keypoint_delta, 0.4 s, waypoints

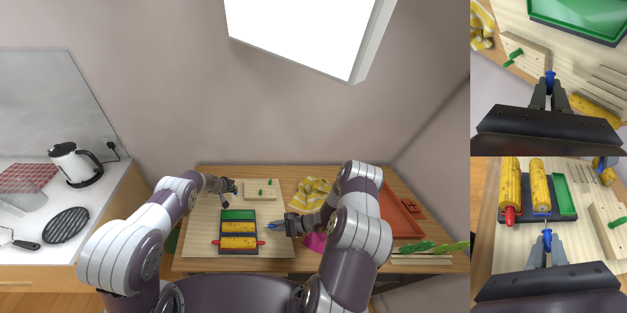R 176 787 356, -71 67 23, 2 -31 95, 16. L -8 737 525, 44 79 42, -89 46 8, 15. Base. Camera 856, 0 69 72, 100 0 0

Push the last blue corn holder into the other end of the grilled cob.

R500500500500495515500504485 L436505450534498463500507483 B500500500
